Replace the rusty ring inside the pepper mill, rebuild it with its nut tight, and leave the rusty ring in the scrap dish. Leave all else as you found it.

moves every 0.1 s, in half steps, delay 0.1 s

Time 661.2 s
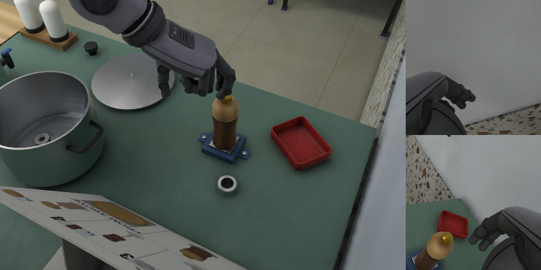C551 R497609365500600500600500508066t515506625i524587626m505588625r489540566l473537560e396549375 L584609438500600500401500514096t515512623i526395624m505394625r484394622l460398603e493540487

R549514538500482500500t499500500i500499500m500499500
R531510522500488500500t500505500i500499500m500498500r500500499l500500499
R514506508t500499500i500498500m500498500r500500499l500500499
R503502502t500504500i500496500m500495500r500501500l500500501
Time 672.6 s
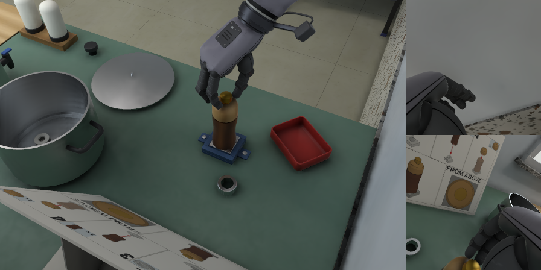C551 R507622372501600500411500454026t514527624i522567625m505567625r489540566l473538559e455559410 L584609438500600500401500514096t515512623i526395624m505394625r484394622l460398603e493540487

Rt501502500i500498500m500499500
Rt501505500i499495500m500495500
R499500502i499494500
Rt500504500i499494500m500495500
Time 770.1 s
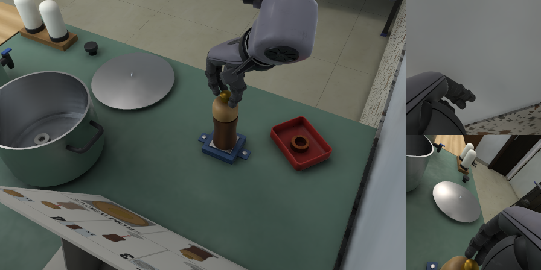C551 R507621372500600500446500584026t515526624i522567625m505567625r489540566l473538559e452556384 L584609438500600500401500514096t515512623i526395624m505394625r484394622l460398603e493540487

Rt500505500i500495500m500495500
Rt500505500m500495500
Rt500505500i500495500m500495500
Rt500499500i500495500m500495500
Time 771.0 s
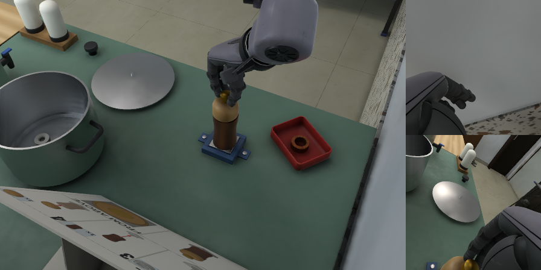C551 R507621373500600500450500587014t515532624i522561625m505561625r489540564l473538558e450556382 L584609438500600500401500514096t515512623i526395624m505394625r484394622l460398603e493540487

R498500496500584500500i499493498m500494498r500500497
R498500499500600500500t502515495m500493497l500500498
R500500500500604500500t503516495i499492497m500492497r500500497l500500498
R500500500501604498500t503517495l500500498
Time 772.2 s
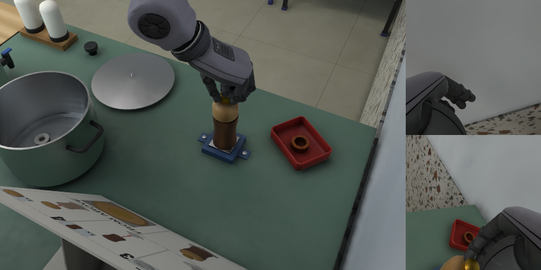C551 R507621372499600501600501492013t515532624i522561625m505560625r488542556l472539551e407559397 L584609438500600500401500514096t515512623i526395624m505394625r484394622l460398603e493540487

R500500500497606501500
R502500501497606501500
R502500501497606501500
R500500500497608501500
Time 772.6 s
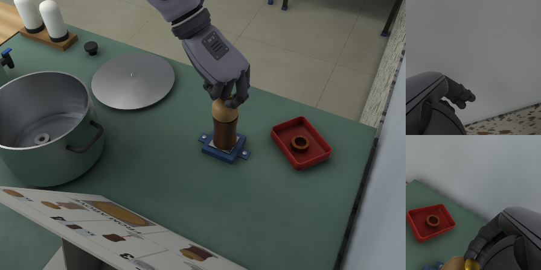C551 R507621372500600502566501425013t515532624i522561625m505560625r488542556l472539551e415562415 L584609438500600500401500514096t515512623i526395624m505394625r484394622l460398603e493540487

R500500500496604502500
R500500500498606503500
R500500500499608502500
R500500500499604502500
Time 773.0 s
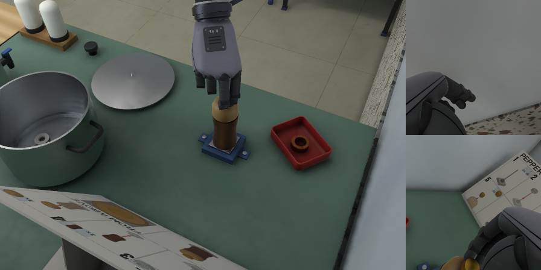C551 R507621372501600501494501400013t515532624i522561625m505560625r488542556l472539551e432562419 L584609438500600500401500514096t515512623i526395624m505394625r484394622l460398603e493540487

R500500500498604503500
R500500500500604504500
R498498499501592503500
R498498499501578503500
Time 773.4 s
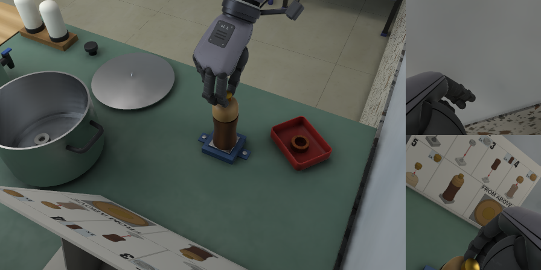C551 R507621372501600500428501431013t515532624i522561625m505560625r488542556l472539551e450560414 L584609438500600500401500514096t515512623i526395624m505394625r484394622l460398603e493540487

R500498500501548503500
R500498500
hold
hold
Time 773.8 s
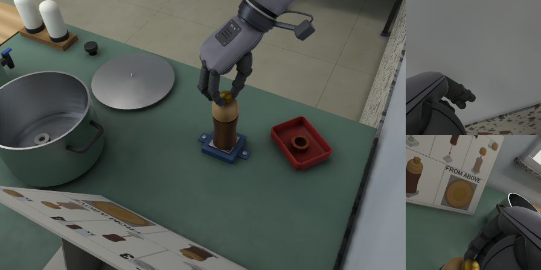C551 R507621372500600500411500454013t515532624i522561625m505560625r488542556l472539551e455559411 L584609438500600500401500514096t515512623i526395624m505394625r484394622l460398603e493540487

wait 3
R501498498
Rt504516494r500501500l500501500
hold
hold
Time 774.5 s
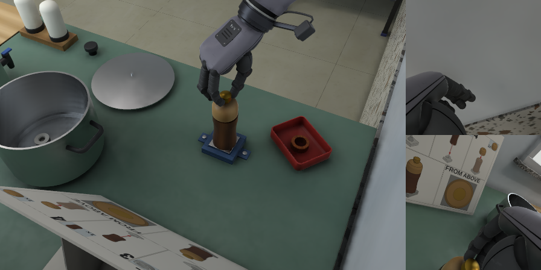C551 R507621372500600500411500454013t516532624i522561625m505560625r488543556l472540551e455559410 L584609438500600500401500514096t515512623i526395624m505394625r484394622l460398603e493540487

Rt501508498i500496499m500496498
R500498500500494500500t499500500i500499500m500501500r500499500l500499500
R500498500500470500500t499500500i500501500
R500500500500440500500t499500500m500501500
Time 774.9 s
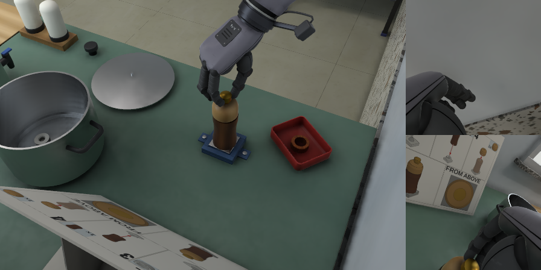C551 R507621372500600500413500450016t516531624i522562625m505561625r488543556l472540551e453559412 L584609438500600500401500514096t515512623i526395624m505394625r484394622l460398603e493540487

R498500499500416500500t499500500i500501500m500501500
R497500501501400498500t500499500i500501500m500501500
R497500501499394497500t500496500i500504500m500504500
R497502501498394499500i500503500
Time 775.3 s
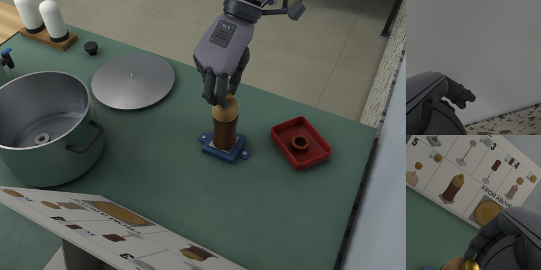C551 R507621372500600501459501409019t515529625i522564625m505563625r488542556l472539551e437562418 L584609438500600500401500514096t515512623i526395624m505394625r484394622l460398603e493540487

R500502500498396499500
R500500500499394497500r500499504l500499503
R498500499501394498500m500501500r500499505l500499504
R498500499501392498500r500499505l500499505
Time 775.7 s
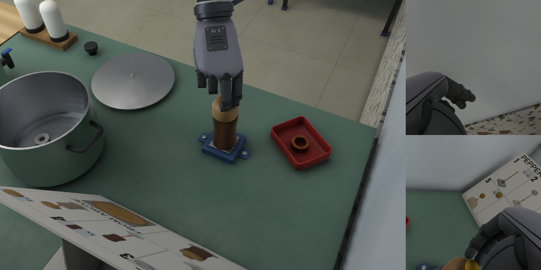C551 R507621372499600501534501406025t515526624i522566625m505566625r488541558l473539553e419562417 L584609438500600500401500514096t515512623i526395624m505394625r484394622l460398603e493540487

R500498500501394498500i500501500r500499506l500499505
R500498500501394498500t500501500r500499505
R500500500502394497500l500500502
R500500500502394497500l500500501
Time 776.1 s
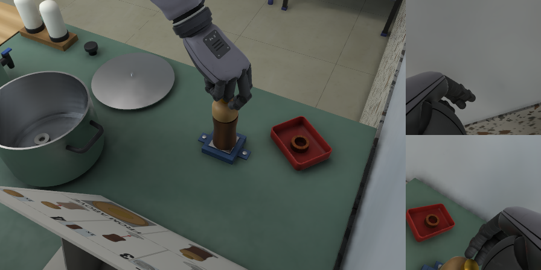C551 R507621372499600500590501457026t515526624i522567625m505567625r489540565l473538558e408560403 L584609438500600500401500514096t515512623i526395624m505394625r484394622l460398603e493540487

R498500499501396498500r500500501l500500501
R500498500503396499500
R503498499503392499500
R500498500504394500500
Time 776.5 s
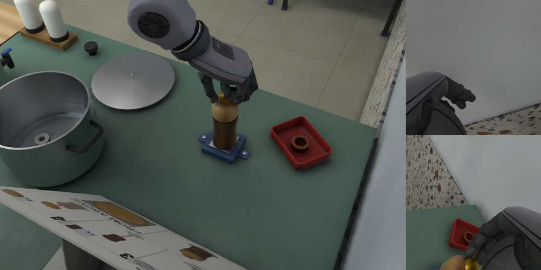C551 R507621372500600498595501532025t515527624i522567625m505567625r489540566l473538559e410556381 L584609438500600500401500514096t515512623i526395624m505394625r484394622l460398603e493540487

R500498500504396500500
R500498500503394502500
R502498501502394501500
R502498501503394502500
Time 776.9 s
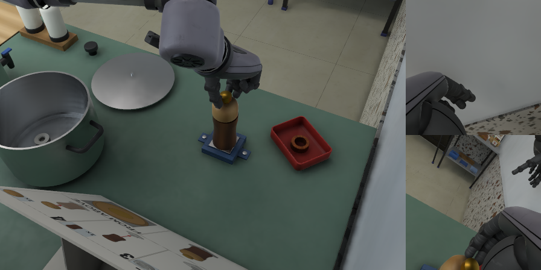C551 R507621372500600498547501589025t515527624i522567625m505567625r489540566l473538559e426555372 L584609438500600500401500514096t515512623i526395624m505394625r484394622l460398603e493540487

R502498501503394502500
R500498500501398503500
R501498503501404503500
R501498503501420503500
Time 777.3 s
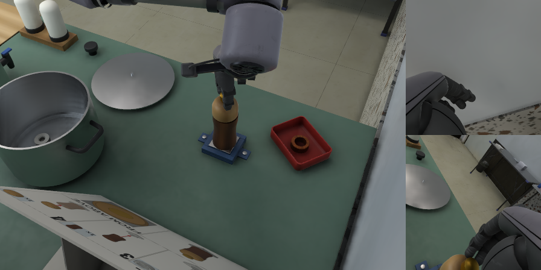C551 R507621372501600499472501596025t515527624i522567625m505567625r489540566l473538559e447556380 L584609438500600500401500514096t515512623i526395624m505394625r484394622l460398603e493540487

R500498500501454503500
hold
hold
R499500502499500502500
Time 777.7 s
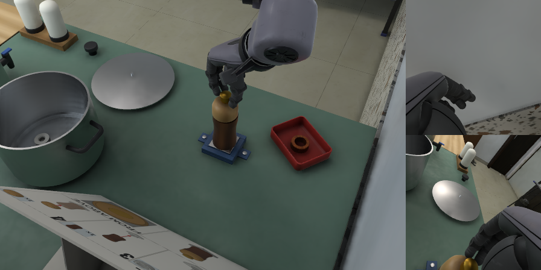C551 R507621372501600500447500585025t515527624i522567625m505567625r489540566l473538559e452556383 L584609438500600500401500514096t515512623i526395624m505394625r484394622l460398603e493540487

hold
Rt500502500i500498500m500498500
Rt500505500i499495500m500495500
Rt500505500i499495500m500495500
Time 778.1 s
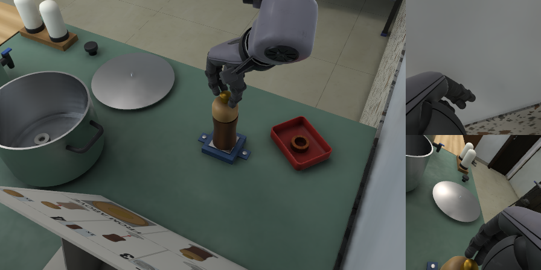C551 R507621372500600500447500585023t515528624i522566625m505566625r489540566l473538559e452556383 L584609438500600500401500514096t515512623i526395624m505394625r484394622l460398603e493540487

Rt500505500i499494500m500495500
Rt500499500i499494500m500495500
Ri500499500m500497500
Rt501509497i500496498m500498498r500500499
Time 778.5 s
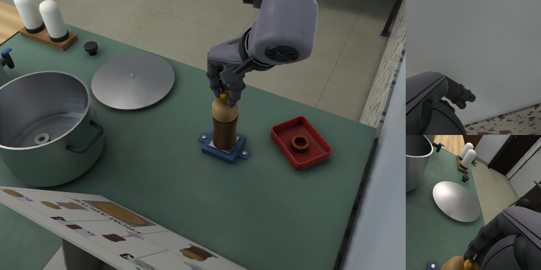C551 R507621372500600500447500585017t515528625i522561626m505560626r489540566l473538559e452556383 L584609438500600500401500514096t515512623i526395624m505394625r484394622l460398603e493540487

Rt501517495i500495497m500496497r500500497l500500497
R500500500500504500500t502521494i499491497m500493497
R500500500500530500500m500493497r500500497
R500500500500560500500t501517494r500500497l500500498
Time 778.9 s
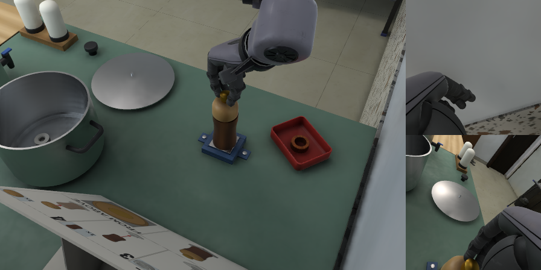C551 R508621373500600500454500589014t515533624i522561625m505561625r489540563l473538557e450556382 L584609438500600500401500514096t515512623i526395624m505394625r484394622l460398603e493540487

R497500498500586500500t502517495m500491497r500500497l500500498
R498500499500600500500r500500497l500500498
R500500500500606500500r500501497l500501498
R500500500501608498500
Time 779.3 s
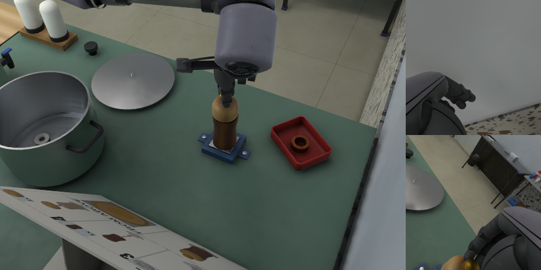C551 R507621372499600499521501598014t515532624i522561625m505560625r489540559l473538554e432555373 L584609438500600500401500514096t515512623i526395624m505394625r484394622l460398603e493540487

R500500500502604497500m500492496r500501498l500501498
R497500501501608498500
R499500502499606497500
R500500500499606497500r500501499l500501499
